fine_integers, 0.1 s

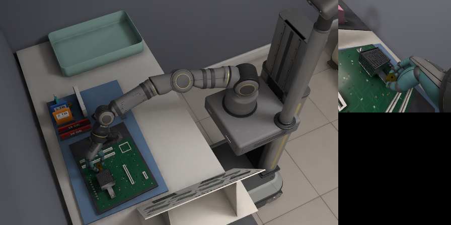R 703 13 66, -7 23 -97, 96 29 0, 17, tips 12 24 104, 20 54 106, 5 53 105. Base. Camera 733 775 1398, -24 -53 -81, -90 43 -2
70322,1336,6621,-17511,-23541,-2166,1674,1163,2380,10416,2008,5354,10575,514,5274,10539,0,0,0

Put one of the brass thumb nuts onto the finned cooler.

70295,1376,6579,-19873,-21769,-2459,196,1351,3730,10036,1890,4617,10305,502,4790,10361,1,-12,0
